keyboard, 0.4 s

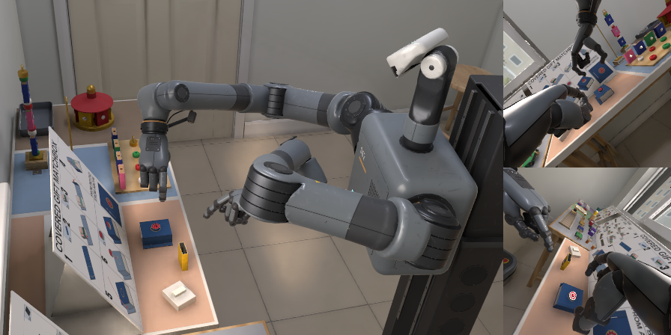R -151 909 1147, 1 99 -10, 3 -10 -99, 39, tips 17 8 116, 27 84 117, 6 44 74, -13 40 66. L 28 953 1091, -34 94 -5, 93 34 14, 0, tips 35 -77 95, 29 -109 121, 6 -40 65, -13 -38 59. Base. Camera 1781, 5 58 81, 100 -8 0

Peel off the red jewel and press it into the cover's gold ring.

esc
